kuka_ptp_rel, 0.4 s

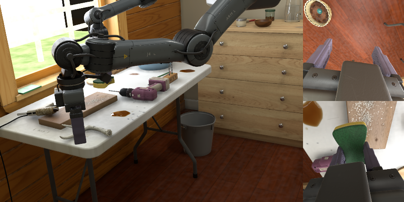R joints 57 48 -71 76 -78 -19 62, 504 -361 870, 0 0 -100, 77 -64 0, 43. L joints 45 10 12 56 -9 -102 -7, 644 400 962, 0 0 -100, 0 -100 0, 94. Torso joints 660. Base. Camera 633 1309 1362, -19 -92 -35, -97 23 -7

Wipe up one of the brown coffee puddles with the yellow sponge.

R: PTP_REL {A1 2.57, A2 -5.62, A3 -9.24, A4 4.42, A5 3.54, A6 -0.71, A7 12.67}
R: GRIP(41.4)
L: PTP_REL {A1 0.01, A2 -0.02, A3 0.04, A4 0.27, A5 -0.01, A6 -0.29, A7 -0.01}
SET_torso({t1 -1.9})
